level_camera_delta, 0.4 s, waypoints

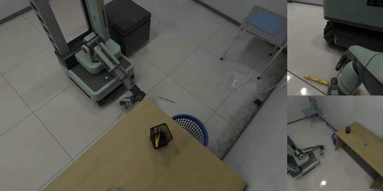R -134 1569 747, -26 88 -39, -83 0 56, 11, tips 18 29 106, 17 65 108, 6 44 74, -10 40 66. Camera 1624, 3 87 49, 100 -3 0

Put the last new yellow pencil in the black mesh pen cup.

R504562499500501500499t500500500i500500500m500500500r500500500
